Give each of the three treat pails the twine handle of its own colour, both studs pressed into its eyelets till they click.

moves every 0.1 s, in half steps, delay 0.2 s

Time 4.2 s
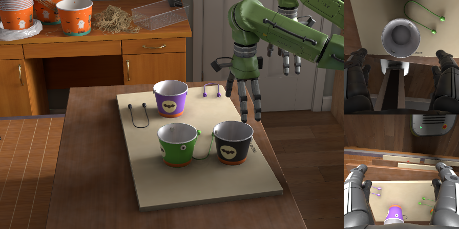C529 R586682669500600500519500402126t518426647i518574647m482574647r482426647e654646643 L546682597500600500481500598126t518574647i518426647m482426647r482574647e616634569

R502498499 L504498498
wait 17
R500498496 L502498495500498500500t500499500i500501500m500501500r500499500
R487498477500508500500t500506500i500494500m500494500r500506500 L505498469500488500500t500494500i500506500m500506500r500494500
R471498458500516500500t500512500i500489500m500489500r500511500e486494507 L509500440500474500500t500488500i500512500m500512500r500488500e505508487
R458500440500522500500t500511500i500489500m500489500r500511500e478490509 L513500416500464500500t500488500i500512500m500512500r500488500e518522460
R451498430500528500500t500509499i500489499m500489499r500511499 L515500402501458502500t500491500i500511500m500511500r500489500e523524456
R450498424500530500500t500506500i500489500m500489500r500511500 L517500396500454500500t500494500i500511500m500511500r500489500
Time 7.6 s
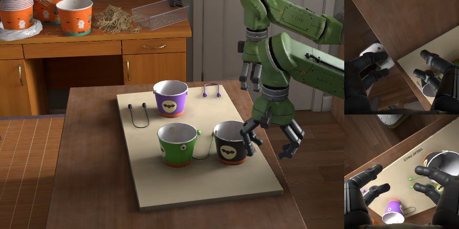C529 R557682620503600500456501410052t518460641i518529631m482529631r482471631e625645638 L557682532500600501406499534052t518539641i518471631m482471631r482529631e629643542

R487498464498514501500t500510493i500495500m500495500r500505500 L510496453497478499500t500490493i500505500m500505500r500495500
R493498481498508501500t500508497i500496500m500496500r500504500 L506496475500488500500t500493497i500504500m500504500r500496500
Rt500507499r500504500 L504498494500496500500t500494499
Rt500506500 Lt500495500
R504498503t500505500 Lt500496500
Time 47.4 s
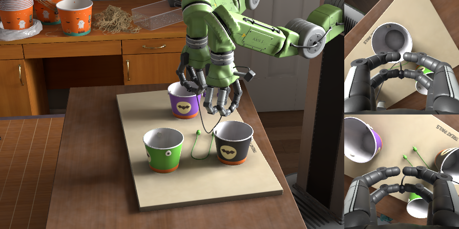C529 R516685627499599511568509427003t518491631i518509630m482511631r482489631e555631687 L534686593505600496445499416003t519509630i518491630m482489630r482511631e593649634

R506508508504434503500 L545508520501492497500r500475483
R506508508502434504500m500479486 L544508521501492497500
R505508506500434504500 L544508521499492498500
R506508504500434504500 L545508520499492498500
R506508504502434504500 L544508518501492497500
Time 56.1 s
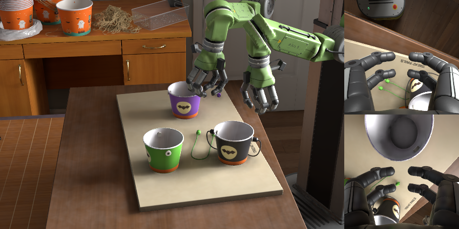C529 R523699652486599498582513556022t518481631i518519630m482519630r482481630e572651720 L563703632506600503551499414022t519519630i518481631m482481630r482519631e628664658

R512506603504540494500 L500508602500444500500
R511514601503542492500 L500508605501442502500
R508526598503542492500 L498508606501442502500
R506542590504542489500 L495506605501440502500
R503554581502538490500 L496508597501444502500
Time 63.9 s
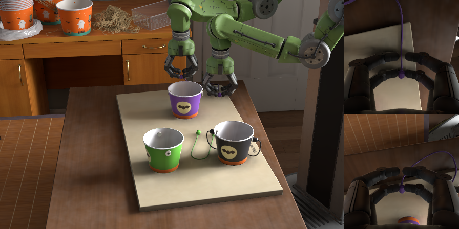C529 R506716716501600505600499495003t518490631i518509630m482511631r482488631e577658742 L539725696501600505600499495008t519513631i518488631m482487631r482513631e611673670

L502490499t500493496i500511493m500515491r500484491
Rr500514493 L502480499t500503503i500492504m500500502r500500502
Rm500486492 L502468499t500503504m500500503r500500503
Rr500514492 L502460499t500504503i500496504m500499501r500501501
Rm500485492 L502462499t500499500i500504500m500505497r500495497
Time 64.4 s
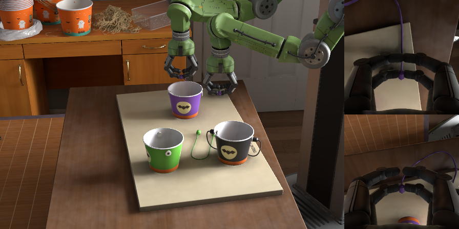C529 R506716716501600505600499495003t518490631i518509630m482511631r482488631e577658742 L539723696501600506600499495000t519508627i518496626m482488629r482512629e611673670

Rr500515492 L503470501t500495497i500511496m500510494r500490494
L503484501t500491495i500514492m500514491r500485491
Rm500485491r500515491 Lt500494497i500510494m500513493r500487493
Lt500502502i500494503m500502501r500498501
Rr500516491 Li500493502r500498501
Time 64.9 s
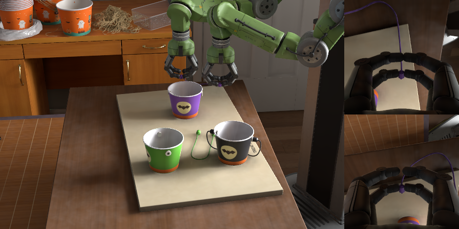C529 R506716716501600505600499495003t518490631i518509630m482511631r482488631e577658742 L539715696501600506600500495000t519508628i518497628m482488630r482512630e609672670

R500494496501494502500m500484491 L503496496501504502500i500493502m500503501r500497501
R492484488501482502500 L502484490501520502500m500504499r500496499
R485472478501466502500 L502472486501538502500m500505499
R476464469501454502500m500484490r500516490 L502464481501550502500i500501500m500505498r500495498
R472460465502448504500r500517490 L504462476501558502500i500501500m500506497
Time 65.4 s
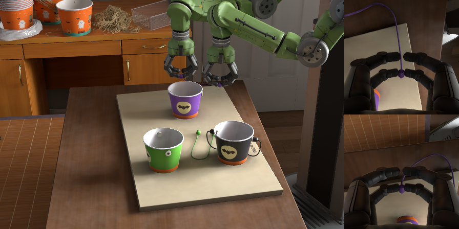C529 R505714715500600506600500504003t518490631i518509630m482511631r482489631e575657741 L539713695501600506599500485004t519510630i518490630m482487632r482512632e609672670

R472462460500444504500 L504466476503562501500r500494497
R472470456500444504500m500483490 L502472477503562501500m500506496
R471474454500444504500 L501478475504562503500m500507496r500493496
R471478454498444505500 L501482475504562500500
R472478456498444505500r500518489 L501484475504562500500m500507496r500492496
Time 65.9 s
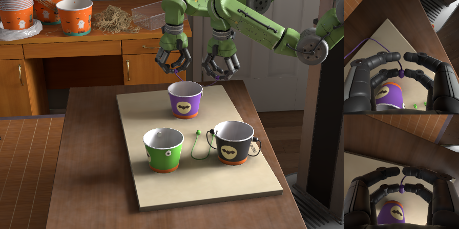C529 R498706705495600505588502547003t518490631i518509630m482511631r482489631e569653737 L539705690502600507580503440004t519510631i518490630m482488632r482512632e608669668

R475478457498444505500 L500482478503564501500m500508496r500492496
R476474460497444504500m500483489 L498478479503562501500r500492495
R477472462497444504500m500482489 L498476479502562499500r500491495
R477472462497446504500 L498474477502562499500m500509495
R480480454497450504500 L494482470502558499500r500491495
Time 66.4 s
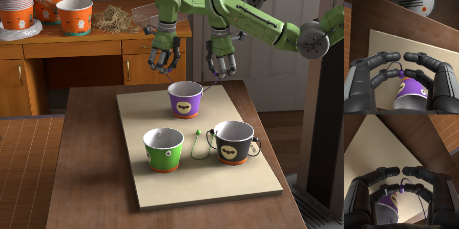C529 R490700693490600500551505586003t518490631i518509630m482511631r482489631e562648732 L539700683506599509534507406004t519510631i518490630m482488632r482512632e607662666

R485504436496460502500r500519489 L488506448502544499500r500490495
R489528423496474502500 L484528430502528499500m500510495
R494536423r500519488 L482538426500514500500r500490494
R497536430 L486536434m500510494r500489494
R502526444m500481488 L490526447
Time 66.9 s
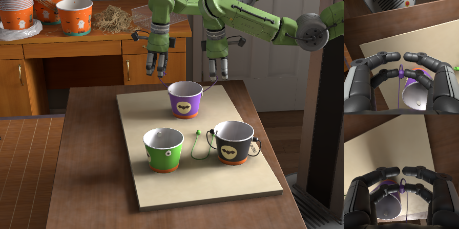C529 R484700676490599493512508599003t518490631i518509630m482511631r482489631e553645722 L536700670511599508488509401004t519510631i518490630m482488631r482512631e603657662

R505516460r500519488 L493516463m500511494
R505506482 L498506481
Lm500511494r500488494
Rr500520488
Lm500512493r500488493
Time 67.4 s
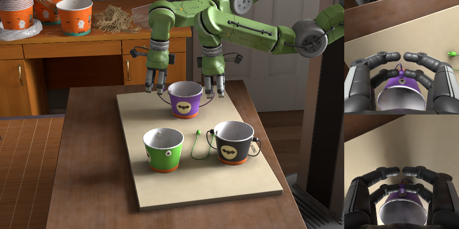C529 R484706664490599493512508599003t518490631i518509630m482511631r482489631e551645717 L533706659511599507487509401004t519510631i518490630m482488631r482512631e602659659

Rr500520487 Lr500487493
R502500499m500480487
hold
Lm500513493
Lr500486493
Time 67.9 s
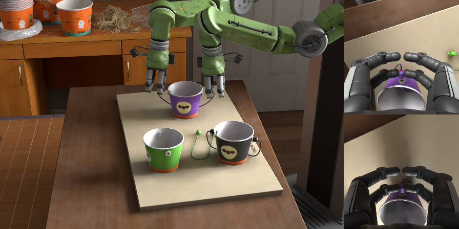C529 R484706665489599493512509599003t518490631i518509630m482511631r482489631e551645717 L533706659511599507487508401004t519510631i518490630m482488631r482512631e602659659

hold
R503498501 Lr500486492
Rm500479487r500521487 Lm500514492
L500500500
R503500501 L496502500r500485492
R505502502m500479486r500521486 L491500500m500515492
R509500500 L491498500
R509498500 L494498501r500485491
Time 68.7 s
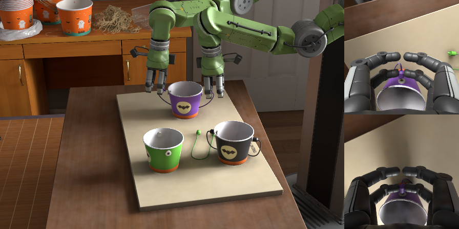C529 R485706665489599493513509599003t518490631i518509630m482511631r482489631e552646718 L532706659511599507487508401004t519510631i518490630m482488631r482511631e601659659

R507500501 L498500501
R506502499 L498502501m500516491
R504504500 L501504502r500484491
R504504500m500478486 L501504502
R506504499 L498502501
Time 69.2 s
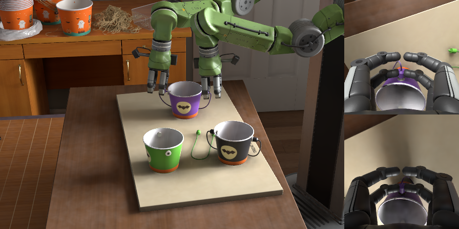C529 R486706664489599493513509599003t518490631i518509630m482511631r482489631e553646718 L530707659511599507487508401004t519510631i518490630m482489631r482511631e600658659

hold
Rm500478485r500522485 Lm500517490r500484490
hold
Lr500483490
hold
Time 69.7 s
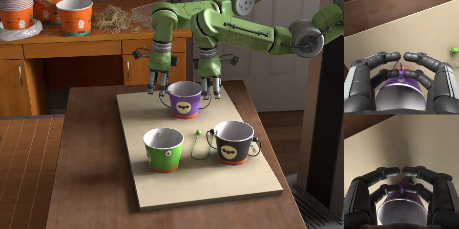C529 R486707664489599493513509599003t518490631i518509630m482511631r482489631e553646718 L530707659511599507488508401004t519510631i518490630m482489631r482511631e599659659

R507500501 L500498500
R509502500 L496498500m500518490
R513504498 L492498502
R517504498 L490498503r500482489
R517506498m500477485 L489498501
R517506498 L489498501m500518489
Rr500523485
